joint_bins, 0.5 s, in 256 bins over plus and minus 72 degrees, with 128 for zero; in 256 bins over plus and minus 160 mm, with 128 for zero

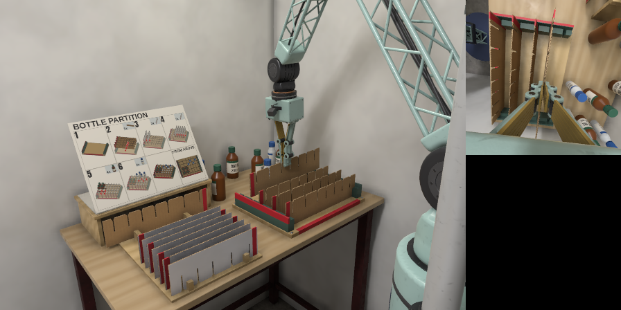R joints 15 34 111 -4 35 -101, 709 -196 165, 0 -4 -100, 100 0 0, 1. Torso joints 147. Camera -198 757 620, 75 -58 -31, -62 -78 -4

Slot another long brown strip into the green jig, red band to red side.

128 131 129 128 124 129 0 128
